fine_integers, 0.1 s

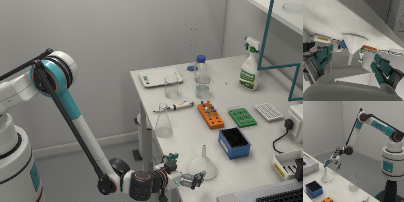R 723 -262 69, 81 47 -34, -50 87 0, 120. Camera 391 -1127 981, 18 81 -56, 97 -24 -3
72301,-26227,6926,-4995,18708,3530,11986

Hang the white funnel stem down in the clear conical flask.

75673,-24424,4651,-4993,18715,3529,11987
